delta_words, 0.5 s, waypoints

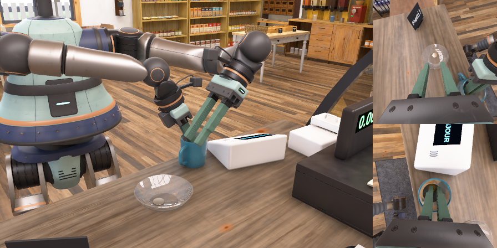R 31 378 761, 44 89 9, 40 -10 -91, 8. L 22 285 631, -55 76 -35, -52 1 86, 29. Camera 1299, 0 38 93, 100 -1 0

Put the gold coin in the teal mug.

R left 32 up 62 near 7 open 1 L tipaway 0
